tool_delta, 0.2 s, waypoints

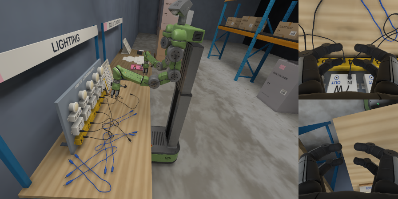R 17 717 1742, 0 100 0, -16 0 -99, 22, tips 18 -19 131, 18 19 131, -18 19 131, -18 -20 131. L -244 690 1082, -13 99 0, -2 -1 -100, 22, tips 18 19 130, 18 -19 130, -18 -19 131, -18 19 130. Base. Camera 1636, 5 54 84, 100 -10 0

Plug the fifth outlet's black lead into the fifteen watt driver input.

R500500500500500500499t500500500i500500500m500501500r500500500 L542470497501504506499t500500500i500500500m500500500r500500500 B500500500
